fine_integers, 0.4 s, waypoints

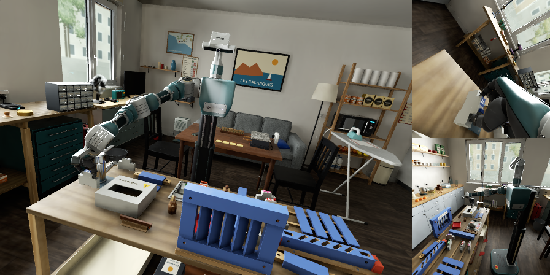R 551 -490 98, -33 8 -94, -24 -97 0, 25, tips 15 19 124, 16 73 125, 6 44 64, -10 41 57, -22 41 52. Base. Camera 1298 -55 546, -96 4 -29, -1 99 14
55072,-48957,9767,-30320,3669,5266,2472,1515,1866,12433,1582,7310,12515,619,4366,6373,-980,4108,5724,-2162,4124,5181,0,0,0

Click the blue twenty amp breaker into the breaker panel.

55071,-49009,13923,-30307,3609,5243,983,1628,3621,12114,1749,5621,12120,618,4439,6253,-1061,4175,5663,-2121,4100,5187,-30,-2,3
